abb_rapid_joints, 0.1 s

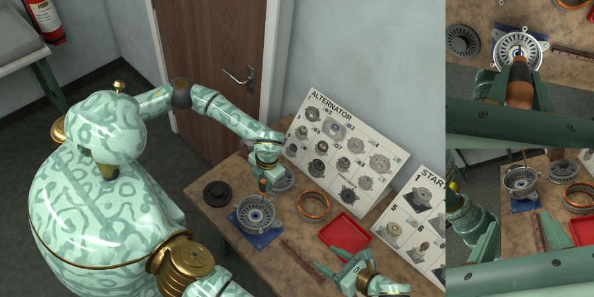R joints 60 74 -80 76 -58 94 -138, 396 -376 223, -1 88 -48, 100 1 -1, 60. L joints 94 -6 -100 73 -116 98 49, 427 -94 245, 0 1 -100, 0 -100 -1, 29. Torso joints 463. Base. Camera -71 -521 1283, 38 47 -80, 76 -65 -3
T_ROB_R: MoveAbsJ [60.0,74.3,-80.3,75.5,-58.0,94.2,-138.0], vmax, fine, tool0;
T_ROB_R: g_MoveTo 59.7;
T_ROB_L: MoveAbsJ [93.7,-6.3,-99.5,72.9,-115.8,97.9,49.0], vmax, fine, tool0;
T_ROB_L: g_MoveTo 29.0;
Set_torso [462.8];
Set_base [0.0,0.0,0.0];

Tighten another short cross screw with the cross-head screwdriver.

T_ROB_L: MoveAbsJ [92.9,-6.6,-99.9,72.2,-116.1,97.2,49.2], vmax, fine, tool0;
T_ROB_L: g_MoveTo 0.0;
Set_base [0.0,0.1,0.0];
